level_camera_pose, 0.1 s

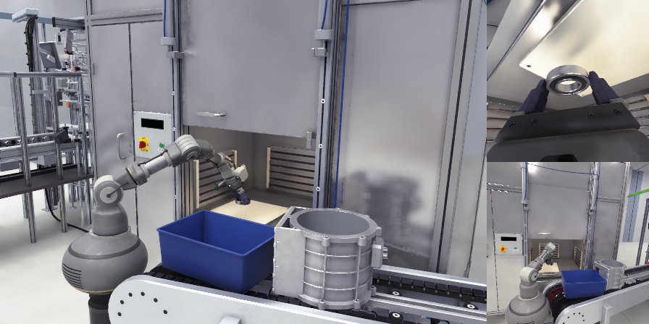R 3 644 2065, 41 89 20, -44 1 90, 79. Camera 931, 0 21 98, 100 -2 0
R501661766541589520456501590079

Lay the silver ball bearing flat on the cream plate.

R504668784537588529439500579069
